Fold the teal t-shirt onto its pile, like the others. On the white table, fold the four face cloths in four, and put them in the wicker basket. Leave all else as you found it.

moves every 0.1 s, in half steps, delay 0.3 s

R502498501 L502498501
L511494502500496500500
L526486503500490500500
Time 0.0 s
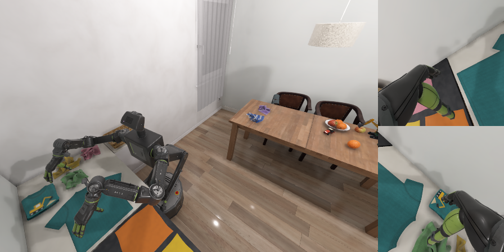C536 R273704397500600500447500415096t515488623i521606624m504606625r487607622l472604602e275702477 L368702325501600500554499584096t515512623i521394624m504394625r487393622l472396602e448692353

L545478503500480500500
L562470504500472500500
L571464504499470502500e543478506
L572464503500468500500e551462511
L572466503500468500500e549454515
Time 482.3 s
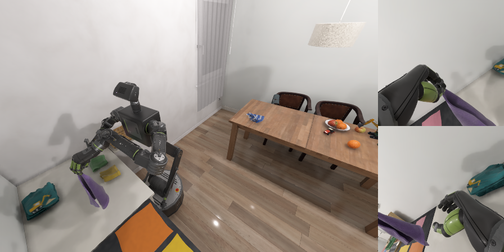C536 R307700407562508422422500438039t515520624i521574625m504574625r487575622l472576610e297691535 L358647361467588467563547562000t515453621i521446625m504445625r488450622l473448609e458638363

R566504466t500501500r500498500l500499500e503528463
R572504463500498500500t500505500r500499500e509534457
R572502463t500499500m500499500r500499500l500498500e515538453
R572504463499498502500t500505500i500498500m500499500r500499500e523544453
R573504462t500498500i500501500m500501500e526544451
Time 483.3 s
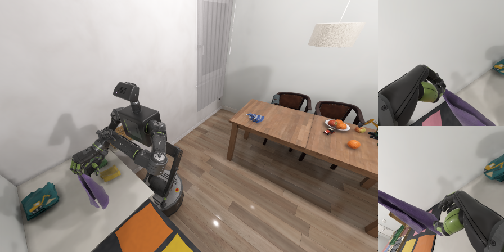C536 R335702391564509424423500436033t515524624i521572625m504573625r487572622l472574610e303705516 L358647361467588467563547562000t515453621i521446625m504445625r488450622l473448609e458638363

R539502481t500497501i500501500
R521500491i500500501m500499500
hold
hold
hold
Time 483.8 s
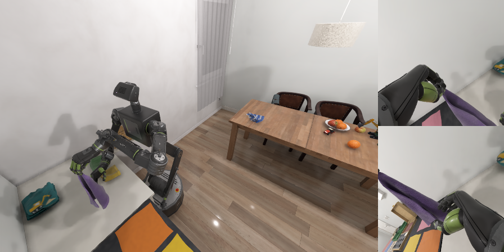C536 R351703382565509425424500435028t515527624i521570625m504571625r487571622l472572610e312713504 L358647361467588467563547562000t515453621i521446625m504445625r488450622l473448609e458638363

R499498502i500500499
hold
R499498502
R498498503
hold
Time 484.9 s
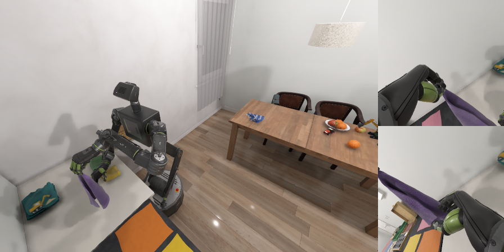C536 R352703382565509425424500435031t515524624i521570625m504570625r487571622l472572610e312714504 L358647361467588467563547562000t515453621i521446625m504445625r488450622l473448609e458638363

R521504473e508504466
R521502473e508504466
R515502479e511504474
R511502485e510504483
Re505502491
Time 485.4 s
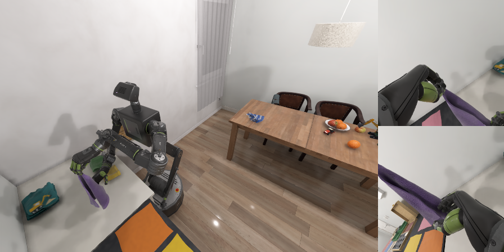C536 R356705376565509425424500434031t515524624i521570625m504570625r487571622l472572610e315715498 L358647361467588467563547562000t515453621i521446625m504445625r488450622l473448609e458638363

R502498501
hold
R501498503
hold
hold
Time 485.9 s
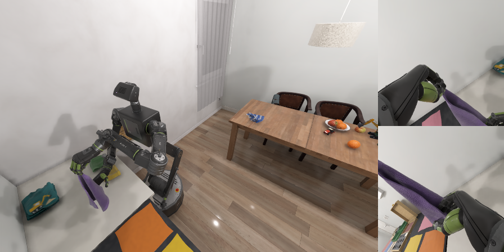C536 R358705373565509425424500435031t515524624i521570625m504570625r487571622l472572610e317716494 L358647361467588467563547562000t515453621i521446625m504445625r488450622l473448609e458638363

hold
hold
hold
hold
hold
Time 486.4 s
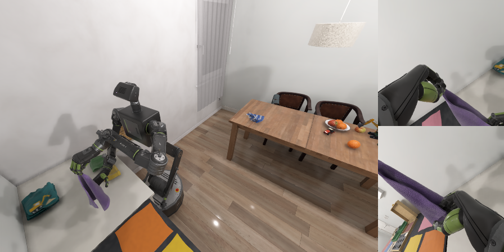C536 R358705373565509425424500435031t515524624i521570625m504570625r487571622l472572610e317716494 L358647361467588467563547562000t515453621i521446625m504445625r488450622l473448609e458638363

hold
hold
hold
hold
hold
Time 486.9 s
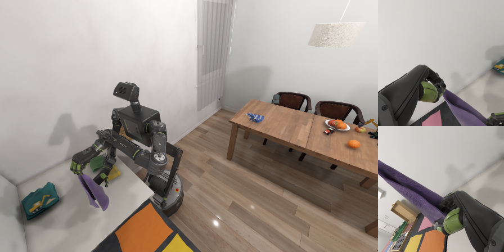C536 R358705373565509425424500435031t515524624i521570625m504570625r487571622l472572610e317716494 L358647361467588467563547562000t515453621i521446625m504445625r488450622l473448609e458638363

hold
hold
hold
hold
hold
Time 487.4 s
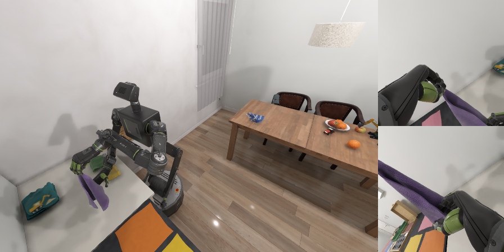C536 R358705373565509425424500435031t515524624i521570625m504570625r487571622l472572610e317716494 L358647361467588467563547562000t515453621i521446625m504445625r488450622l473448609e458638363

hold
hold
hold
hold
hold
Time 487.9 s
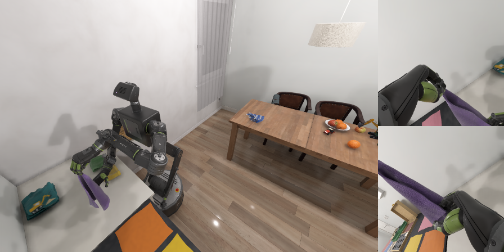C536 R358705373565509425424500435031t515524624i521570625m504570625r487571622l472572610e317716494 L358647361467588467563547562000t515453621i521446625m504445625r488450622l473448609e458638363

hold
hold
hold
hold
hold
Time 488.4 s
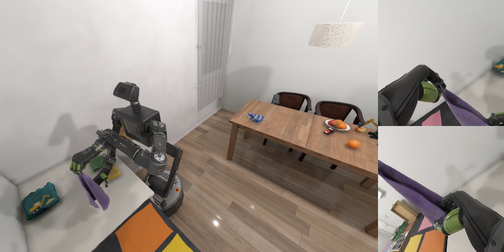C536 R358705373565509425424500435031t515524624i521570625m504570625r487571622l472572610e317716494 L358647361467588467563547562000t515453621i521446625m504445625r488450622l473448609e458638363

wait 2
R497500501t500501500i500501500r500495500l500495500
R496504500t500506499i500498500m500499500
R496502500t500505500i500497500m500496500
Rt500504500i500496500r500497500l501498500
Ri500496500m500496500
Rt500501500i500496500m500497500
Rt500507499i500498500m500499500r500497500l500497500
Rt500501500i500499500m500499500r500499500l500499500
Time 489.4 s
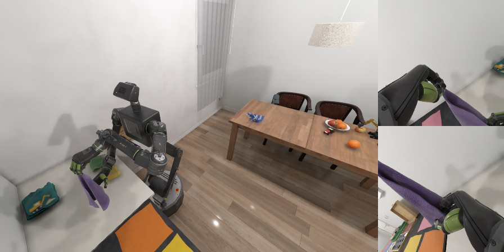C536 R358706372565509425424500434023t515529624i521567625m504567625r487566622l472567610e317716494 L358647361467588467563547562000t515453621i521446625m504445625r488450622l473448609e458638363

Rt500507498i500497499m500498499r500496500l500496500
Rt500500501i500497500m500496500r500498500l500498500
Rt500504499i500499500m500499500r500497500l500497500
Rt501510497i500496499m500498500
Rt500501500i500501500m500500501r500497500l500497500
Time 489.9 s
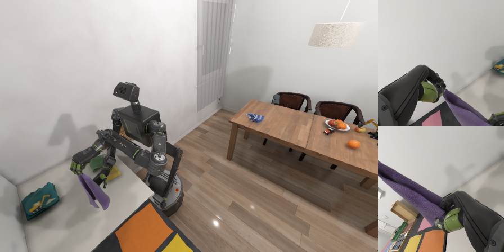C536 R358706372565509425424500435016t515533624i521563625m504564625r487563622l473565610e317716494 L358647361467588467563547562000t515453621i521446625m504445625r488450622l473448609e458638363

Rt500506498i500497499m500498499
Rt501510496i499494498m500496498
Rt502515494i499491497m500495498r500499500
hold
Ri500493498l500499500
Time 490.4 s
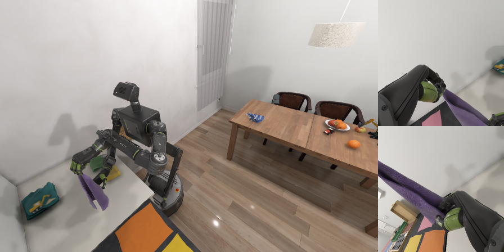C536 R358706372565509425424500435007t516539623i521561624m504561625r487558622l472560610e317716494 L358647361467588467563547562000t515453621i521446625m504445625r488450622l473448609e458638363

Rr500499500
Ri500492498
Rt501512495m500497499l500499500
Rr500499500
Ri500491497
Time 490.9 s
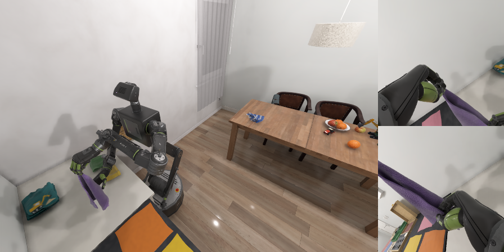C536 R358706372565509425424500435001t516543621i521559624m504558624r487557622l472559610e317716494 L358647361467588467563547562000t515453621i521446625m504445625r488450622l473448609e458638363

Rr500499500l500499500
Rt501513495
hold
Rm501497499
hold
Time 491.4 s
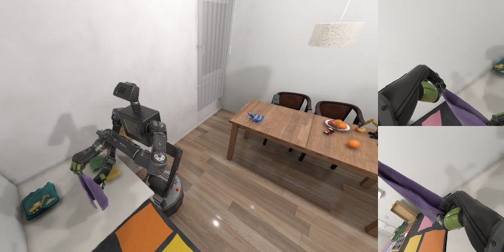C536 R358706372565509425424500435000t516543621i521559624m504558624r487556622l472558610e317716494 L358647361467588467563547562000t515453621i521446625m504445625r488450622l473448609e458638363

Rr500499500
Rt501513495i499490497m500496499
hold
Rl500499500
Rt501514494i499489496m500496498r500499500
R494496506501500503500l500498500 L499498502502498501500
R487494511503500506500 L498498503503492502500
R478488517506500510500 L495500504508486502500
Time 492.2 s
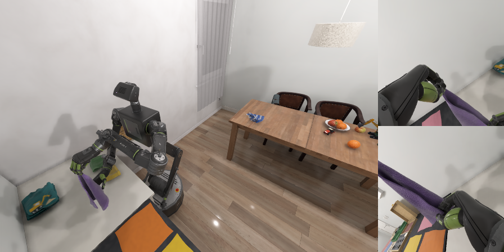C536 R358706372565509425424500435000t516543622i521559625m504557624r487555622l472557610e317716494 L358647361467588467563547562000t515453621i521446625m504445625r488450622l473448609e458638363

R469482521505500515500 L494502503511480502500
R465480524506500517500 L494502503512476503500
R464480523509500517500 L494502503514476504500
R466480522509500517500 L495504501513476505500
R469478521508500518500 L497504501513476505500
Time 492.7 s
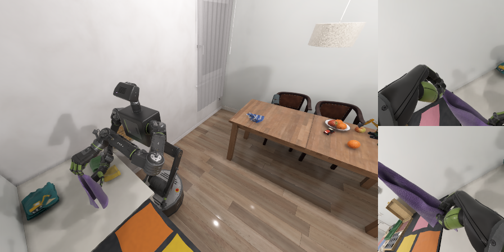C536 R352704376564518425424496435000t516543622i521559625m504557624r487554622l472555610e310712495 L357648361469590469554543572000t515453621i521446625m504445625r488450622l473448609e454637362

R469478521506500517500 L496506502512478503500
R470480520507500516500e455454506 L495506501512478503500
R471480518509500517500 L495506501514476504500
R471478518508500518500 L496508500514476504500e476488502
R472478516508500518500m500496499 L497508501514476504500e482478503
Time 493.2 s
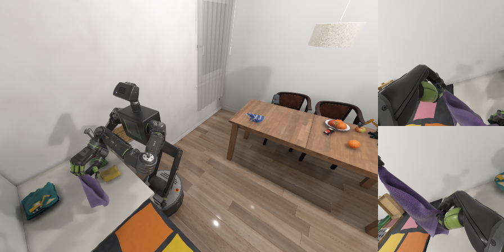C536 R343700381560533427425489434000t516543622i521559625m504557624r487554622l472555610e297702498 L356650362471592474535535587000t515453621i521446625m504446625r488450622l473448609e445637362

R475480515509500517500 L499508502513476505500e483472506
R475480515509500517500 L496508502513476505500e483472506
R474482517506500517500 L496510502512476503500e483472506
R474484517506500517500 L496510500514476504500e484474507
R475484515508500518500 L496510500514478504500e484478507
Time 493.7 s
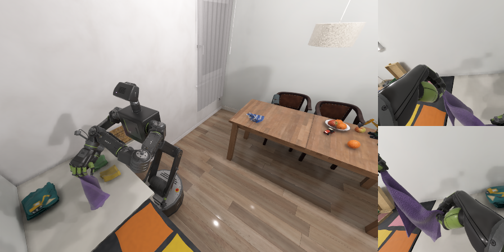C536 R335695386553548430428482433000t516543622i521559625m504557625r487554622l472555610e287690499 L355652362473594480513524596000t515453621i521446625m504446625r488450622l473448609e439633363

R476482514508500518500 L497510501514478504500e484480507
R478482515509500517500 L497510501513476505500e486476508
R478484515509500517500 L497512501513476505500e486478508
R479482513508500518500 L497512501514476504500e486478508
R480482511508500518500 L497512501514476504500e485478510
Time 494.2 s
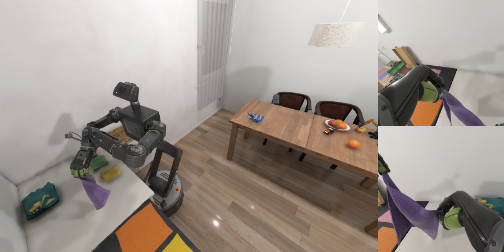C536 R327692390544560433431475432000t516543622i521559625m504557625r487554622l472555610e282680502 L353656362473595486491512599000t515453621i521446625m504446625r488450622l473448609e435626364

R480482511509500517500 L498512499514476504500t502488495e488478509
R480482511509502517500 L500514500512478503500e488480509
R480480511506502517500 L499514502511478504500e488480509
R482482511506500517500 L497514501513476505500r500501500e487482511
R481480510508500518500 L497514501514476504500e486490508
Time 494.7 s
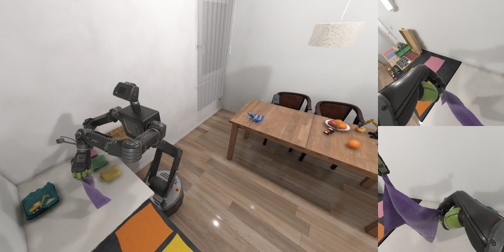C536 R320688393533572439435470430000t516543622i521559625m504557625r487554622l472555610e278672503 L351660362472596492469499595000t515453621i521446625m504446625r488450622l473448609e431620367

R482482508509500517500 L500514500514476504500
R482480508509500517500 L500514500514476504500
R484480507509500517500 L498516499513478505500e486506501
R487480506508500518500 L498516499513478505500e488494505
R485480505508500518500 L500516500513476505500e488496505
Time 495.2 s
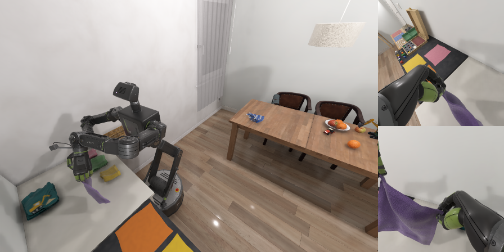C536 R314684396521580444440465428000t516543622i521559625m504557625r487554622l472555610e276665504 L350664362470595497449486585000t515453621i521445625m504446625r488450622l473448609e427617369

R485480505508502518500 L499516502514476504500e487506502
R485480505506502517500 L497516501514478504500
R488478505507500516500 L498516499514476504500
R489478503509500517500 L500518500513476505500
R490478501508500518500 L499518502513476505500t502488495
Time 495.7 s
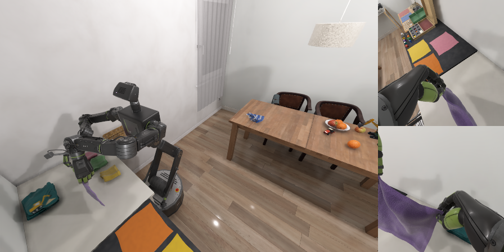C536 R309680397506586450446461426000t516543622i521559625m504557625r487554622l472555610e275661503 L349669362466594503433474570000t515453621i521445625m504446625r488451622l473448609e424617370

R493480500507500516500 L500516500511480504500
R497484501505500512500 L500512500508486502500
R500490500503500506500 L502506501506492501500m500505498l500501500
R502494501
L503498502500498500500i499512496
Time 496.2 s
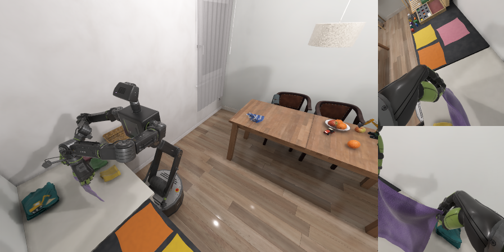C536 R305675398493590456452459423000t516543622i521559625m504556625r487554622l472555610e275657500 L348674362462592506422464551000t516452621i521445625m504446625r488451622l473448609e422622369

hold
Lt502488494
Lt502487494r500501500
Lm501505498
R505498499
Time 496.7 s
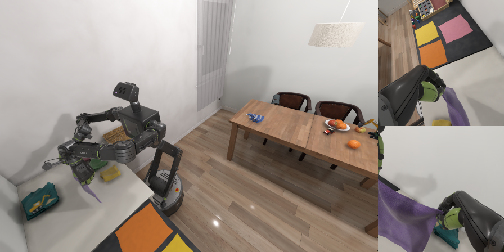C536 R304674398492590457452458423000t516543622i521559625m504556625r487554622l472555610e275656499 L347674362461592506420463548000t515452622i521445626m503446625r488451622l473449609e421623369

hold
hold
hold
hold
hold
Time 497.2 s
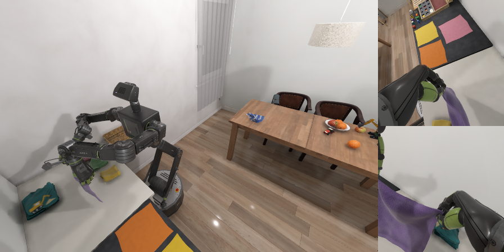C536 R305675398492590457452458423000t516543622i521559625m504556625r487554622l472555610e275656499 L347674362461592506420463548000t515452622i521445626m504446625r488451622l473449609e421623369

hold
hold
hold
hold
hold
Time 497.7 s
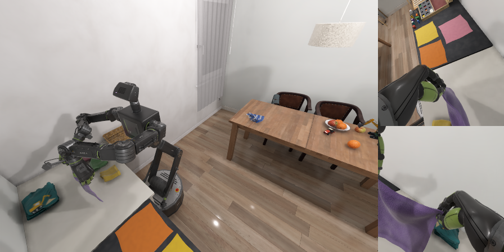C536 R305675398492590457452458423000t516543622i521559625m504556625r487554622l472555610e275656499 L347674362461592506420463548000t515452622i521445626m504446625r488451622l473449609e421623369

hold
hold
hold
hold
hold
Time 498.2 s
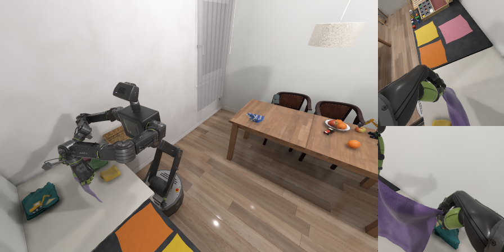C536 R305675398492590457452458423000t516543622i521559625m504556625r487554622l472555610e275656498 L347674362461592506420463548000t515452622i521445626m504446625r488451622l473449609e421623369

hold
hold
hold
hold
hold
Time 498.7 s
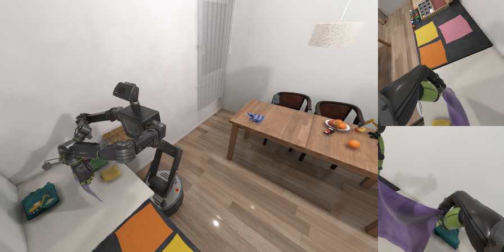C536 R305675398492590457452458423000t516543622i521559625m504556625r487554622l472555610e275656498 L347674362461592506420463548000t515452622i521445626m504446625r488451622l473449609e421623369

hold
hold
hold
hold
hold
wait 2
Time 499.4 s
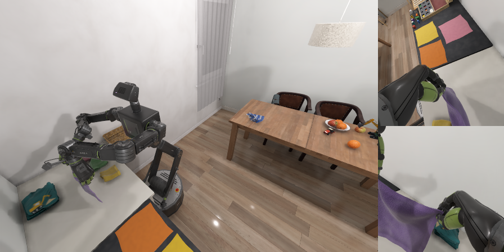C536 R305675398492590457452458423000t516543622i521559625m504556625r487554622l472555610e275656499 L347674362461592506420463548000t515452622i521445626m504446625r488451622l473449609e421623369

R504508505 L505508503
R505520507 L507520504
R506534510 L508536507
R504544509 L508544507
R500548507 L505548503
R496544500e504516509 L500544496
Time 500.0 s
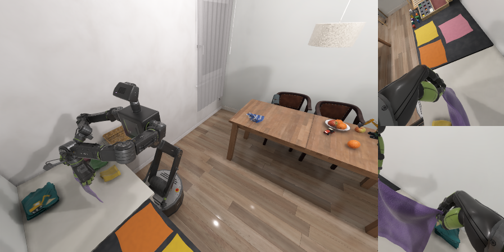C536 R305677398492590457452458423000t516543622i521559625m504556625r487554622l472555610e275657499 L348677362461592506420463548000t515452622i521445626m504446625r488451622l473449609e422624368

R487538486e503510499 L490538485
R480534475 L480532475
R476532470 L476532470
R476532470 L477530468
R478530471499500502500 L479532469
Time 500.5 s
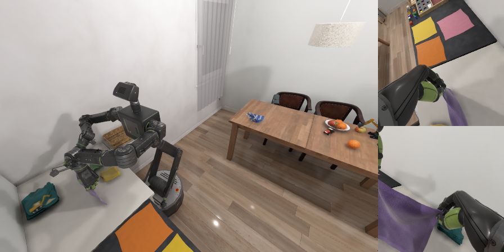C536 R304689398492590457452458423000t516543622i521559625m504556625r487554622l472555610e276662502 L347689362461592506420463548000t515452622i521445626m504446625r488451622l473449609e421630367

R479530472 L479532472
R478532474 L479532472e473520510
R477532473 L479532472499500502500e471520511
R478534471 L479534472e470520512
R479534472 L479534472e469526514
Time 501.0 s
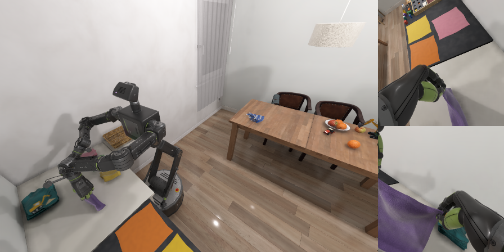C536 R297698390492590457453458423000t516543622i521559625m504556625r487554622l472555610e277666499 L340698353461592506420463548000t515452622i521445626m504446625r488451622l473449609e414636368

R479534472 L478534474
R478534474 L479534472
R480536475 L479536472
R480536475 L481536473
R480534475e508510474 L480536475
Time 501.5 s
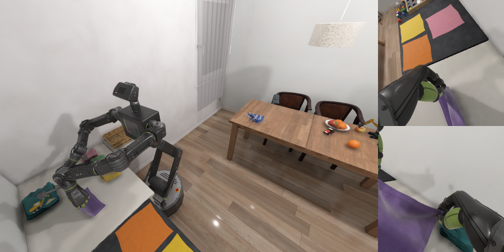C536 R290708382491590457453458423000t516543622i521559625m504556625r487554622l472555610e278670494 L333708346461592507421463548000t515452622i521445626m504446625r488451622l473449609e406642372

R482534476 L480534475497500501500
R484526479 L484526479
R489520487 L492518486
R497508494 L500508493
L504502500
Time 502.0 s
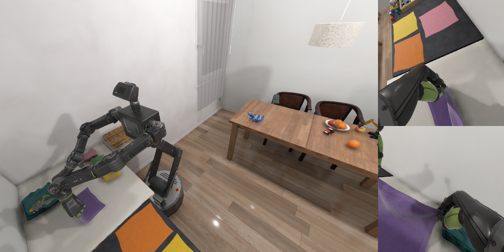C536 R284718375491590456453458423000t516543622i521559625m504556625r487554622l472555610e280674489 L327718338461592507421463548000t515452622i521445626m504446625r488451622l473449609e395651379

hold
hold
R502496501
hold
L505496503
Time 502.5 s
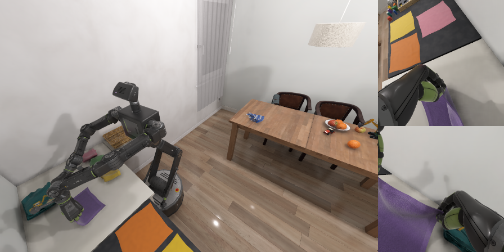C536 R282721373491590456453458423000t516543622i521559625m504556625r487554622l472555610e281676487 L325721336461592506421463548000t515452622i521445626m504446625r488451622l473449609e390655384

L507496504
hold
hold
hold
R505500507 L508500509
R508504514499500502500 L512504519e523510481
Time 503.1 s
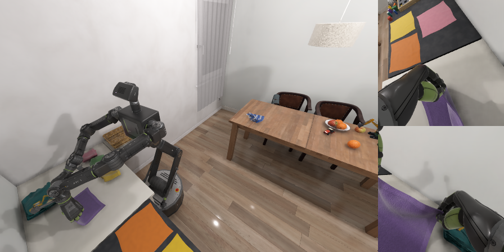C536 R282721373491590456452458423000t516543622i521559625m504556625r487554622l472555610e281676487 L326721336461592506421463548000t515452622i521445626m504446625r488451622l473449609e391654383

R513510521 L519508527e532516472
R516512528496502502500 L522510534
R516512532 L523512536
R516514532496500502500 L522512538
R515516530496500502500 L520514537
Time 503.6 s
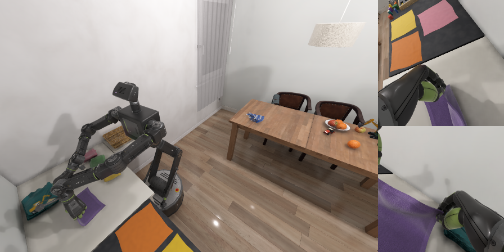C536 R284723376491589456453457423000t516543622i521559625m504556625r487554622l472555610e281677490 L328722340461592506421463548000t515452622i521445626m504446625r488451622l473449609e396655379

R516518528496500502500 L521514535503500499500
R514520527495500501500 L519518534
R513522526495500501500 L519520532
R514524524496500502500e506514517 L519524532
R514522524495502504500e507514516 L519524532
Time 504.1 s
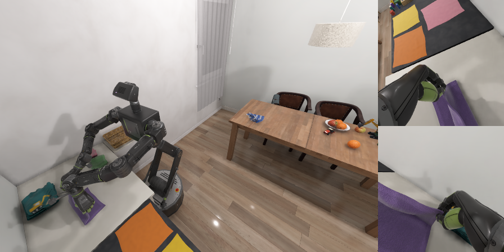C536 R287727384488587452453453425000t516543622i521559625m504556625r487554622l472555610e282681497 L333727349461592506420463548000t515452622i521445626m504446625r488451622l473449609e404657373

R514524524495502504500 L519524532
R514524524496500502500 L518522529
R512524523496500502500 L518524529e508508498
R512526523495500504500 L518524529
R512528523494500503500 L517524526
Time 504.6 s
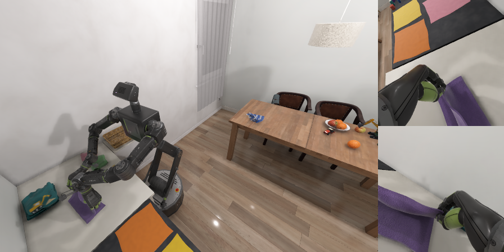C536 R290734390486585449453449428000t516543622i521559625m504556625r487554622l472555610e285685503 L337733358461592506420463548000t515452622i521445626m504446625r488451622l473449609e409661371

R513528521495502501500 L517528526
R511528518496502502500 L515530525
R508528514496500502500 L513530521
R507524508 L509526512
R506518506 L506520506
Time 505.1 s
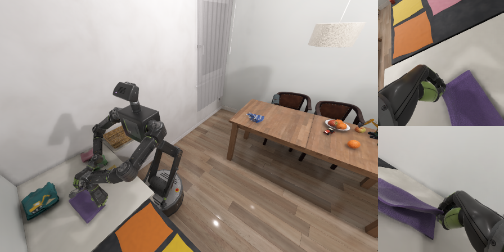C536 R293742396484582445454444431000t516543622i521559625m504556625r487554622l472555610e288690508 L341741365461592506421463548000t515452622i521445626m504446625r488451622l473449609e411664371

R503508502 L503510502
hold
hold
hold
hold
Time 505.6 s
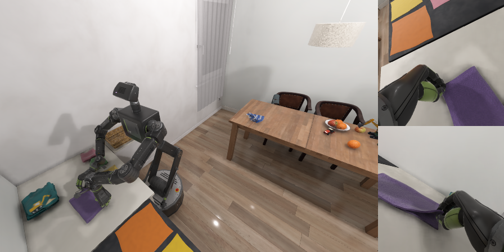C536 R293747398483581444455443431000t516543622i521559625m504556625r487554622l472555610e291694510 L342747367461592506420463548000t515452622i521445626m504446625r488451622l473449609e412668372

hold
L498498499
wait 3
R498494499 L504496500
R498492496t500508497i500492498m500499499r500502500l500503500 L505496499t501493497i500508496m501502498r500497500l499498501
R499492495t499495500i500500499m500504500r500508500l500506500 L505494499t500508501i500497499m500494500r500492500l499492501
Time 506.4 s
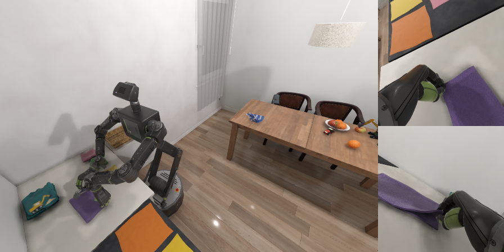C536 R293747398483581444455443431000t516543622i521559625m504556625r487554622l472555610e291694510 L342747367461592506420463548000t515452622i521445626m504446625r488451622l473449609e411668372

R499492495t499487502i500504500m500507501r500509500l499509500 L505494499t499513502i500496499r500493499l500490500
R499490495t499480502i500511500m500513501r500513500l500510500 L505494499t499526503i500486500m500484500r500484500l501481500
R499492495t499482502i500511501r500510500l500508500 L504494498t499525502i500484500m500484500r500488500l501486500
Rt500491501r500507500l501508500 Lt500513501i500485500m501485500r500490500l500490500
Ri500502500m500502500e496496495 Lt500503500i500491500m501491500r500493500
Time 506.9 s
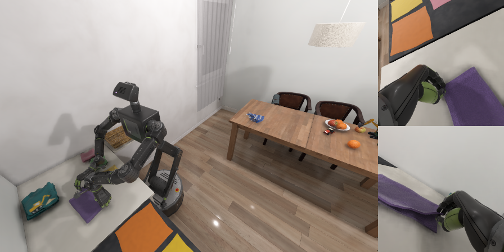C536 R292745396483581444455443431011t515536623i521561625m504562625r487561622l472562610e290693509 L343746366461592506421463548004t515461623i521442625m504441625r488445621l472441609e412667372

L503498502t500498500
R502496501 Lt500498500m500499500r500497500
Li499501500m500501500
R503496502r500501500l500501500 L503496499t500498500i499498500m500498500r500499500l500499500
R505496507 L507486495t501491499i500503500m500501500
